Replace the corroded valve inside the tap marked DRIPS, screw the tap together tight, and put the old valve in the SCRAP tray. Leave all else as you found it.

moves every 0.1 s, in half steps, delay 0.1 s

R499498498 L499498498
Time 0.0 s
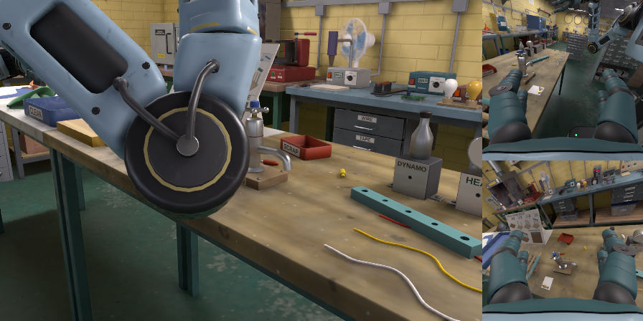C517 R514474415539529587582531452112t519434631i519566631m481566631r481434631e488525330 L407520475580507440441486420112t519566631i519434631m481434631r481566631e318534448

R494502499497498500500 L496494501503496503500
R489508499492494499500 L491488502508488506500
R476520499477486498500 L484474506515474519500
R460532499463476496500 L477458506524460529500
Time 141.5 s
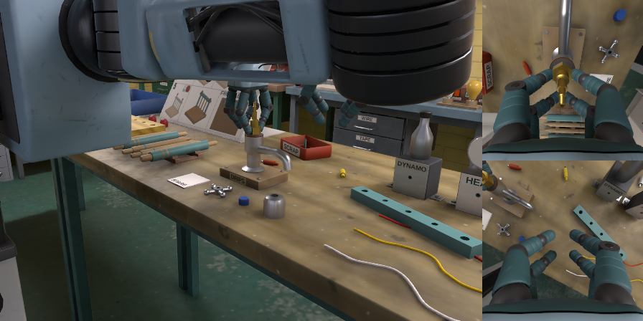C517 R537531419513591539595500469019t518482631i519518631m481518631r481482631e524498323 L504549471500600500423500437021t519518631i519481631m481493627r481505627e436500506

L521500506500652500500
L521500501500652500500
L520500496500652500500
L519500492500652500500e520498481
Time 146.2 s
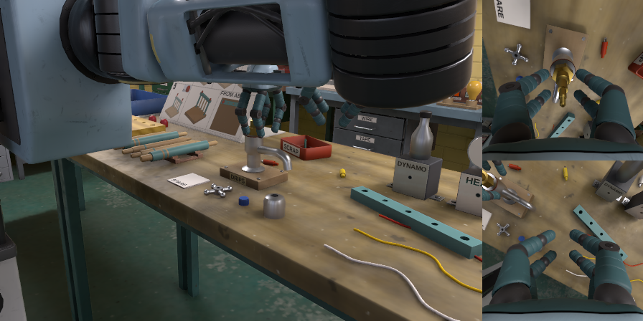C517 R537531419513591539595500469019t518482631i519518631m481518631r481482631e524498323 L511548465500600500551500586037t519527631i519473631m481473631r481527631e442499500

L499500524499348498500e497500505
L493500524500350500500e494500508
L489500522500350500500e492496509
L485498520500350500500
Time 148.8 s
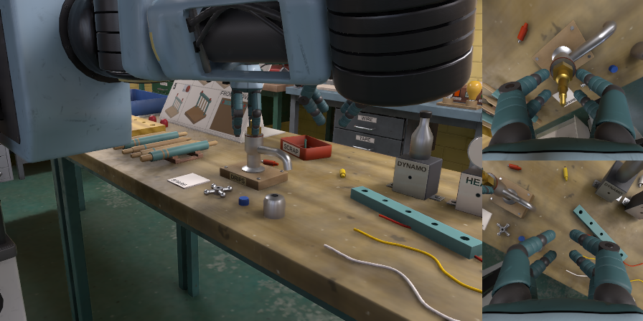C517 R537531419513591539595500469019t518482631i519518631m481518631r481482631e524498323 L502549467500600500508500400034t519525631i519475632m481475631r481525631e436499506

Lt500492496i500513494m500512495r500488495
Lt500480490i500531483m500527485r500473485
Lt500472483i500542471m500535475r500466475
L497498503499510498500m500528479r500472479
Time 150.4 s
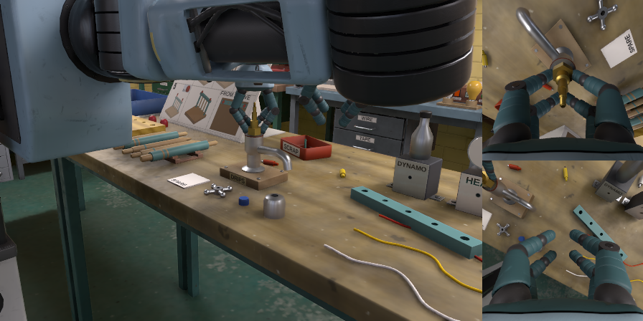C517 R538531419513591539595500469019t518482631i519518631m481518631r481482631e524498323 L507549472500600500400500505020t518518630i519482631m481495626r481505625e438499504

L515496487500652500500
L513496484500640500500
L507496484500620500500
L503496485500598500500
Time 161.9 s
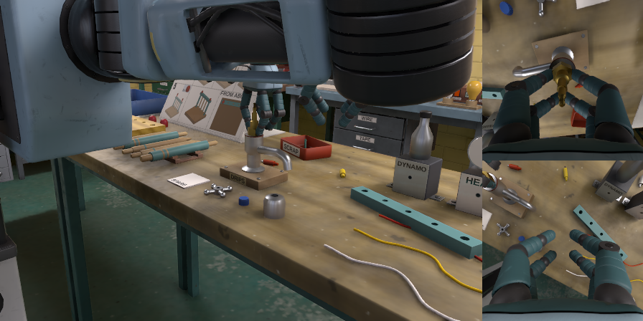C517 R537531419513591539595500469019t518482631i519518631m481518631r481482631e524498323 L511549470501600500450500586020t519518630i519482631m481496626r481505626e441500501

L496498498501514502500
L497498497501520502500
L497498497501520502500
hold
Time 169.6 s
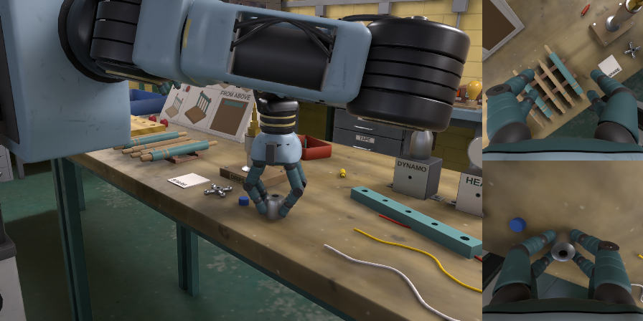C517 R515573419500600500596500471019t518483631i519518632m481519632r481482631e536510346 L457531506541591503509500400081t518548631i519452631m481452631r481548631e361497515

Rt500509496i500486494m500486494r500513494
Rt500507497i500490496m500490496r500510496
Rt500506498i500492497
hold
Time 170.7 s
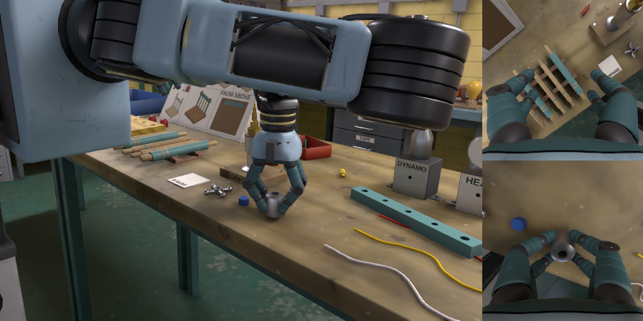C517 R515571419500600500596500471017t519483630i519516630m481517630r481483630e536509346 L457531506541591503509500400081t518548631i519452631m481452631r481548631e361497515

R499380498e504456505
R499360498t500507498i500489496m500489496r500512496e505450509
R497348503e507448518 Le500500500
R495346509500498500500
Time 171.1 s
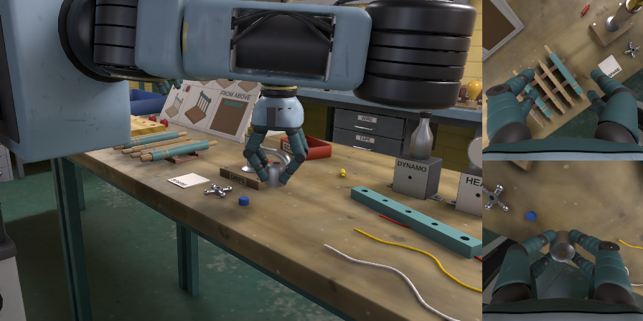C517 R515555419500600501596500471017t519484630i519516630m481517630r481483630e537503346 L457531506541591503508500400081t518548631i519452631m481452631r481548631e361497515

R490356535498494501500
R487374565498488501500 L499500498
R480408602498484501500
R475442627500480500500e503450642
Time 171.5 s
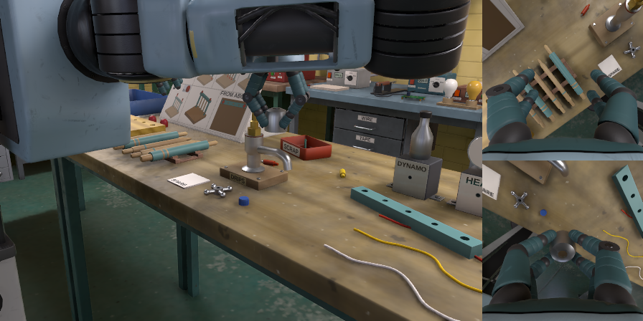C517 R514532423500600501596500473016t519484630i519516630m481517630r481484630e539496354 L457531505541591503509500400081t518548631i519452631m481452631r481548631e361497515

R470472643500478500500e491454647
R471490651502476499500
R471500651502476499500
R472506642502476499500
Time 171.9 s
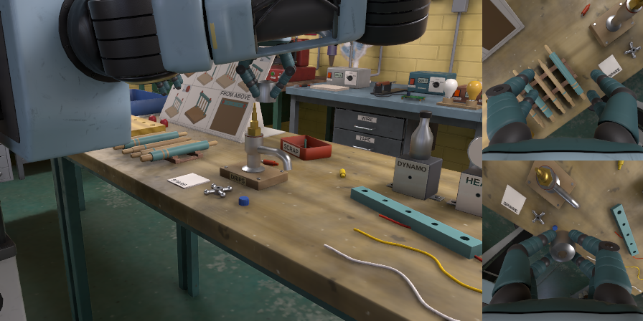C517 R510525444500600499599500484016t519484630i519516630m481517630r481484630e539489376 L457531506540591503509500400081t518548631i519452631m481452631r481548631e361497515

R478526614502482499500
R484546581503486497500
R491562546
R495568519
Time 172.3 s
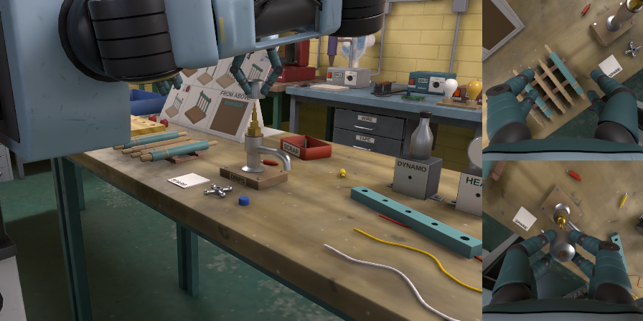C517 R507528464500600499600500495016t519484630i519516630m481517630r481484630e533489394 L457531506541591503509500400081t518548631i519452631m481452631r481548631e361497515

R499560506503498500500
R500546500
R499528498
hold
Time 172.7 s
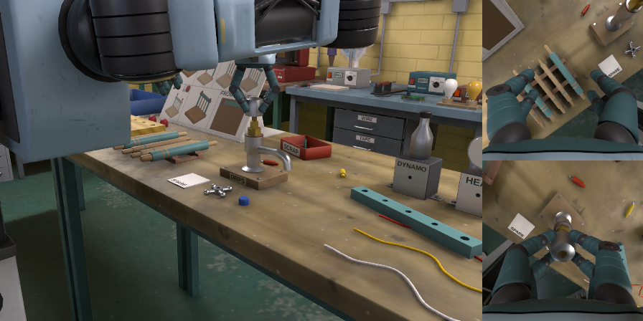C517 R507538467500600500600500497016t519484630i519516630m481517630r481484630e533493396 L457531506541591503508500400081t518548631i519452631m481452631r481548631e361497515

hold
R500500497
hold
hold
hold
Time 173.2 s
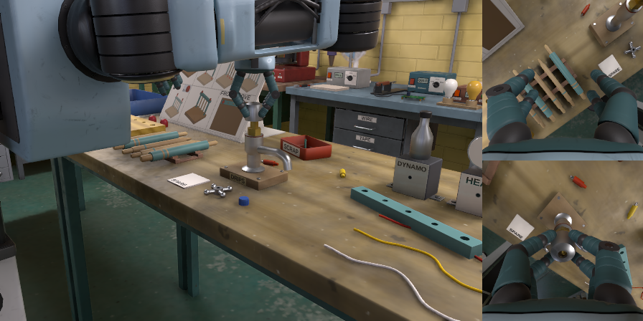C517 R506540467500600500600500497016t519484630i519516630m481517630r481484630e533494396 L457531506541591503509500400081t518548631i519452631m481452631r481548631e360497515

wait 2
R500502497
R502506496
R502510496
R500514497
R500514497
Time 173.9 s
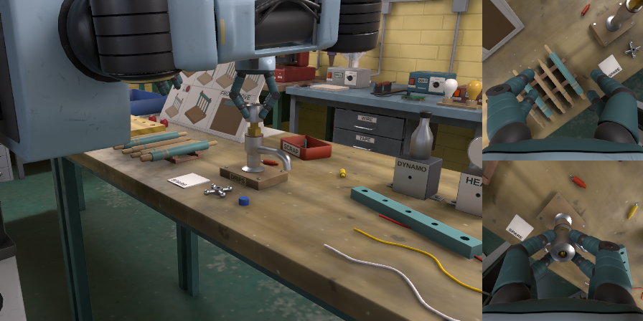C517 R507540467500600500600500497016t519484630i519516630m481517630r481484630e534494396 L457531506541591503508500400081t518548631i519452631m481452631r481548631e360497515

R500514497
R499514496
R499514496i501489496m501489496r501512496
R499512496t499506498i501489496m501489496r501512496
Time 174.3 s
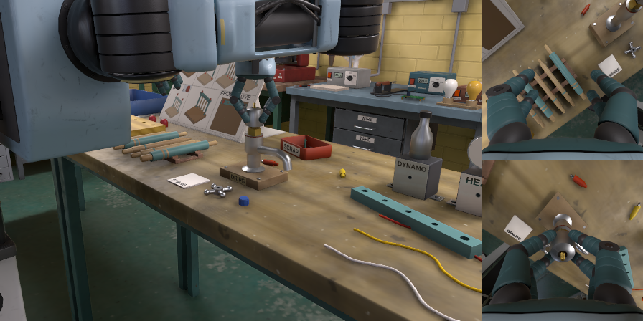C517 R507543467500600500600500497016t519484630i519516630m481517630r481484630e534495396 L457531506541591503508500400081t518548631i519452631m481452631r481548631e361497515

R500510497i501489496m501489496r501512496
R500510497i501489496m501489496r501512496
R500512497i501489496m501489496r501512496
R500512497i501489496m501489496r501512496
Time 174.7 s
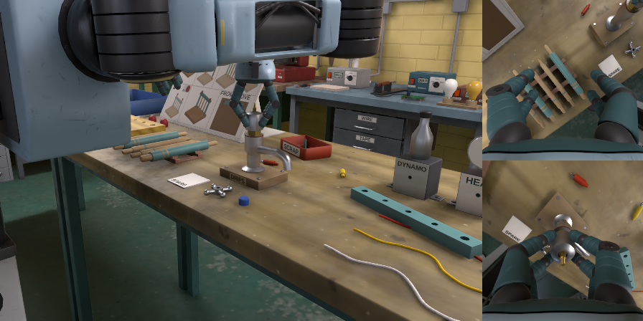C517 R507545467500600500600500497016t518484630i519516630m481517630r481484630e534496396 L457531506541591503509500400081t518548631i519452631m481452631r481548631e360497515

R499514498i501489496m501489496r501512496
R499512498i501489496m501489496r501512496
R499510498i501489496m501489496r501512495
Ri501489496m501489496r501512495
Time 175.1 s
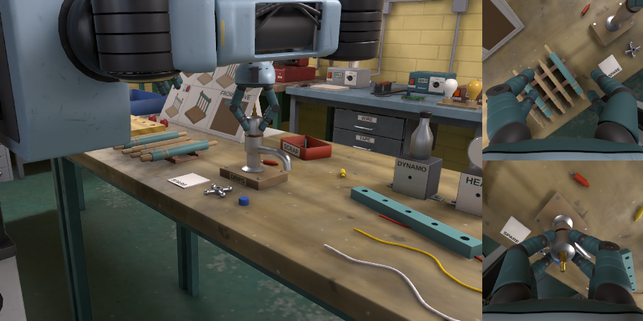C517 R507547467500600500600500497016t518484630i519516630m481517630r481484630e534497396 L457531506541591503509500400081t518548631i519452631m481452631r481548631e360497515

Ri501489496m501489496r501512495
Ri501489496m501489496r501511496
Ri501489496m501489496r501511496
Ri501489496m501489496r501511496
Ri501489496m501489496r501511496
Ri501489496m501489496r501511496
Ri501489496m501489496r501511496
R502500496i502489496m502489496r501511496
Ri502489496m502489496r501511496
Ri502489496m502489496r502511496
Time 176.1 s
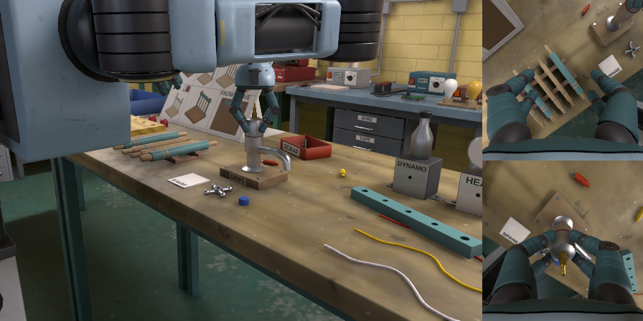C517 R507548467500600500600500497016t518484630i519516630m481517630r481484630e534497396 L457531506541591503509500400081t518548631i519452631m481452631r481548631e361497515

Ri502489496m502489496r502511496
R499500496i502489496m502489496r502511496
Ri502489496m502489496r502511496
Ri502489496m502489496r502511496
Ri502489496m502489496r502511496
Rt500503499i501494498m501494498r501506498
Rt500501500i500501500m500501500r500501500
Rt500498500i500502500m500502500r500498500
Rt500496500i500504500m500504500r500496500
Rt500492500i500507500m500507500r500492500
Rt500491500i500508500m500508500r500491500
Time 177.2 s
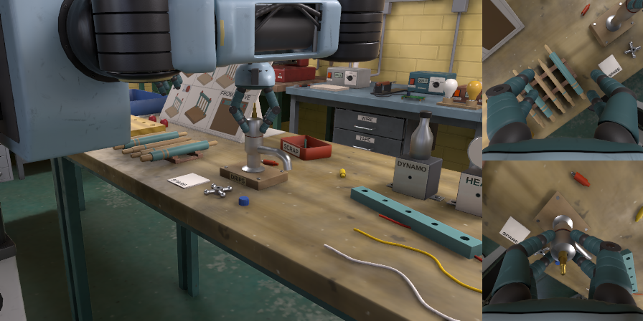C517 R507548467500600500600500497021t519482630i519519630m481519630r481482630e534497395 L457531506541591503509500400081t518548631i519452631m481452631r481548631e360497515

Rt500494501m500506501r500493501
Ri500503501m500503501r500497501
hold
hold
hold
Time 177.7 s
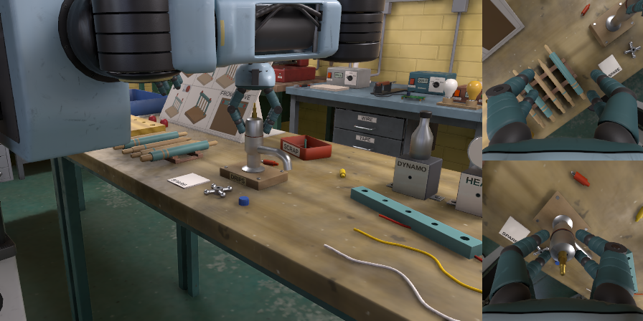C517 R507548467500600500600500497037t519474631i519526631m481527631r481474631e534497395 L457531506541591503508500400081t518548631i519452631m481452631r481548631e361497515

R500488497t500505500i500494500m500494500r500506500
R500470497
R499440498t500503500i500498500m500497500r500502500
R495414494500502500500t500504499i500493498m500494498r500506498
R479404471500510500500t500502500i500499500m500499500r500501500
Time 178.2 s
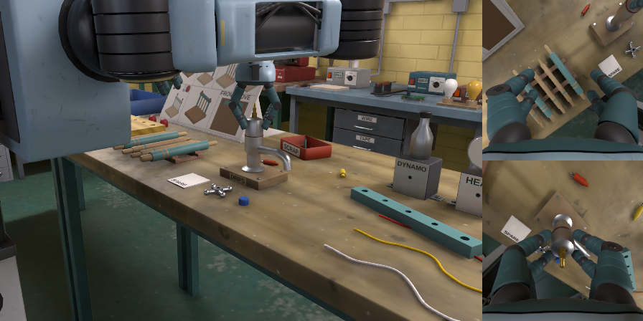C517 R507544467500600500600500497028t519478631i519522631m481522631r481478631e534496395 L457531506541591503508500400081t518548631i519452631m481452631r481548631e361497515

R459416441500520500500t500501500m500499500
R434458407500534500500e516476453
R419504383500542500500e518490446 L499498496
R416550380498544501500
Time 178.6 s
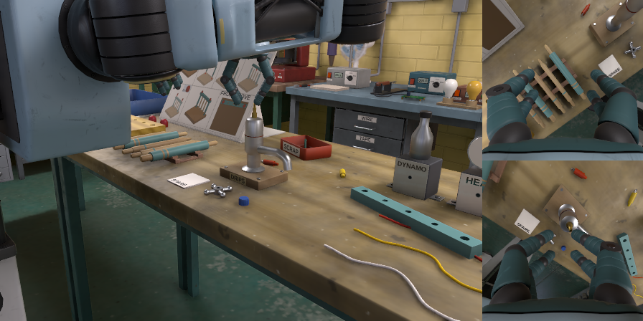C517 R502531460500600501599500488025t519479631i519520631m481521631r481479631e535490392 L457531506541591503508500400081t518548631i519452631m481452631r481548631e360497515

R425580390498538501500
R443600418498528501500
R459610443498520501500
R476612468
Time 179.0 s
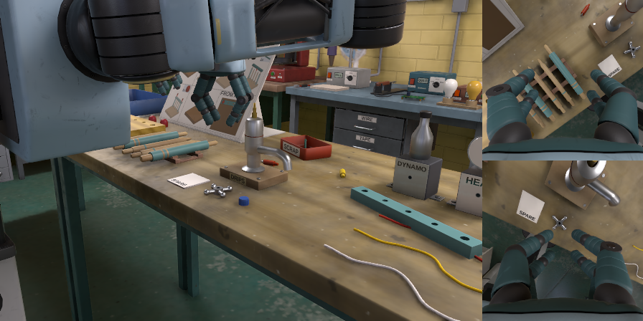C517 R490541444501600501595499467025t519479631i519521631m481521631r481479631e538493385 L457531505541591503508500400081t518548631i519452631m481452631r481548631e360497515

R488610482
R495602491
R498592494
R499570496
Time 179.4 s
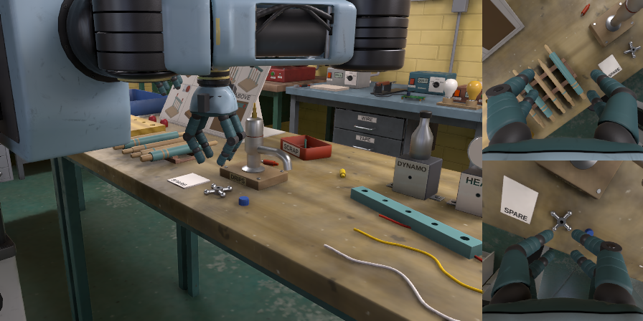C517 R487559440501600500593499463025t519479631i519521631m481521631r481479631e538501384 L457531506541591503508500400081t518548631i519452631m481452631r481548631e360497515

R499550496
hold
hold
R499504498
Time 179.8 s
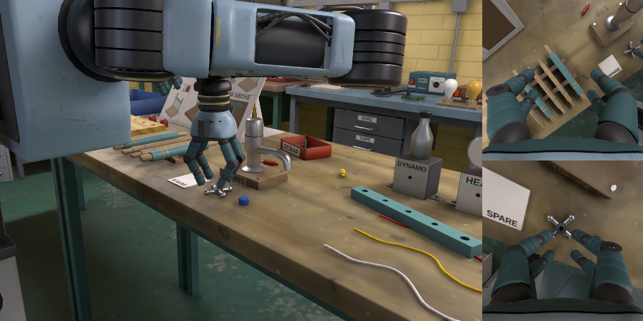C517 R487568440501600500593499463025t519479631i519521631m481521631r481479631e538506384 L457531506541591503508500400081t518548631i519452631m481452631r481548631e360497515

hold
hold
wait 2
R500506497500498500500
R499514498
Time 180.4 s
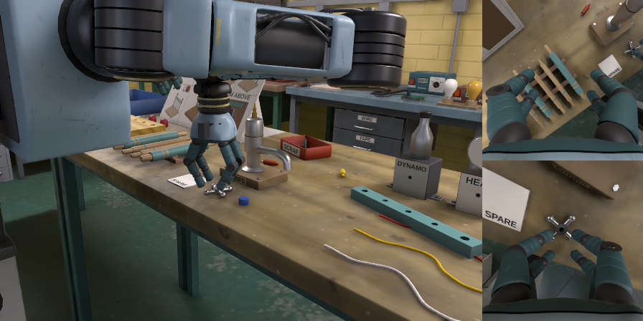C517 R487569440501600500593500463025t519479631i519521631m481521631r481479631e538506384 L457531506541591503509500400081t518548631i519452631m481452631r481548631e360497515

R499524498500496500500
R497528497
R497526497
R500520497
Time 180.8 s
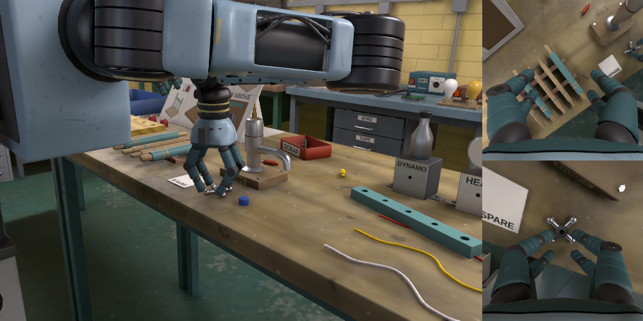C517 R487572440500600500593500464025t519479631i519521631m481521631r481479631e538507384 L457531506541591503509500400081t518548631i519452631m481452631r481548631e360497515

hold
hold
hold
hold
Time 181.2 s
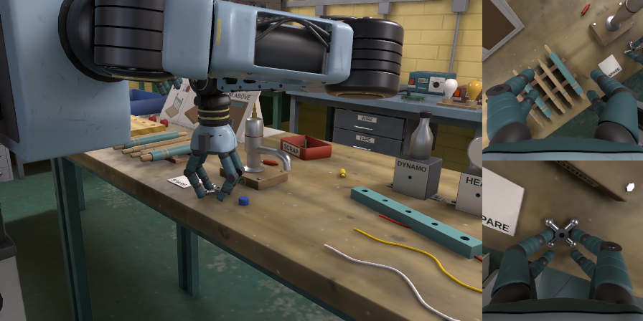C517 R487574440501600500594499465025t519479631i519521631m481521631r481479631e538508384 L457531506541591503508500400081t518548631i519452631m481452631r481548631e360497515

Rt500506500i500495500m500494500r500506500
Rt500510500m500490500
Rt500505500i500494500m500495500
R499500498t500499500i500494500m500495500r500506500
Rt500502499i500497499r500502499
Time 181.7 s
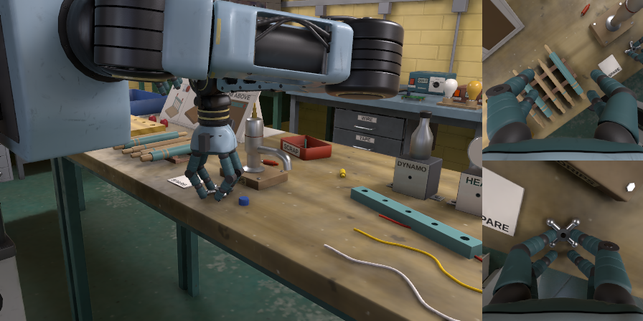C517 R487574440501600500594500465017t519485632i519518632m481514631r481484631e538508384 L457531506541591503509500400081t518548631i519452631m481452631r481548631e360497515

Rt500507498i500492497m500493497r500507497
Rt500512496i500489495m500488495r500511495
Rt500513496i500485494m500487494r500512495
Rt500511496
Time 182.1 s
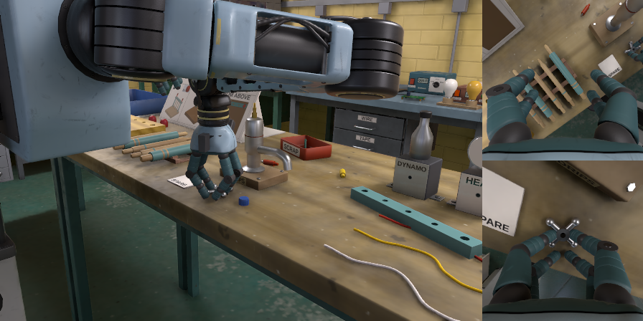C517 R487574440501600500594500465015t519485631i519517631m481509629r481490629e537509384 L457531506541591503509500400081t518548631i519452631m481452631r481548631e360497515

Ri500484494
hold
Rt500509497i500486495m500496498r500504498
Rt500506498i500491497m500499500r500500501
Rt500505499i500492498m500501501r500499501
Ri500492497
R500498497t500505498
R500488497
R500474497
R499446498
